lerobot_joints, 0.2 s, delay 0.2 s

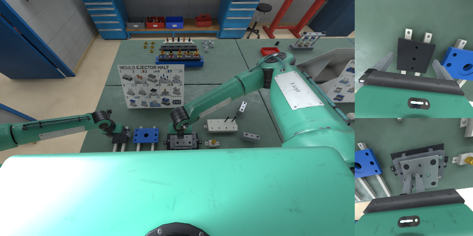R joints 81 17 -118 121 -114 69 -69, 351 -22 121, -1 -1 -100, -1 -100 1, 10. L joints 57 68 -100 115 58 -60 57, 398 358 40, 0 0 -100, -1 -100 0, 110. Torso joints 828. Base. Head -2 61. Camera 121 0 751, 48 -1 -88, -3 -100 0
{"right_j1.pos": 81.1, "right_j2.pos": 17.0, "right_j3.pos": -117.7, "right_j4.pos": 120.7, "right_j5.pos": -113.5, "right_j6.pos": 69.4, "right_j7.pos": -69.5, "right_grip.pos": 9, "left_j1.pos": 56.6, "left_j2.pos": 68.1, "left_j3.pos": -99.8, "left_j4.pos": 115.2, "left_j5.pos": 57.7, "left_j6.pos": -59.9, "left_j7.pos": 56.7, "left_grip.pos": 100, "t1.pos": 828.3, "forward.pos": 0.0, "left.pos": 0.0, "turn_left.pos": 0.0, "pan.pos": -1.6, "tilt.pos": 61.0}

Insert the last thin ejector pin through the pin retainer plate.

{"right_j1.pos": 81.1, "right_j2.pos": 17.1, "right_j3.pos": -117.7, "right_j4.pos": 120.7, "right_j5.pos": -113.6, "right_j6.pos": 69.4, "right_j7.pos": -69.4, "right_grip.pos": 0, "left_j1.pos": 55.8, "left_j2.pos": 67.2, "left_j3.pos": -100.0, "left_j4.pos": 114.0, "left_j5.pos": 57.3, "left_j6.pos": -59.0, "left_j7.pos": 56.7, "left_grip.pos": 100, "t1.pos": 828.4, "forward.pos": 0.0, "left.pos": 0.0, "turn_left.pos": 0.0, "pan.pos": -1.6, "tilt.pos": 61.0}
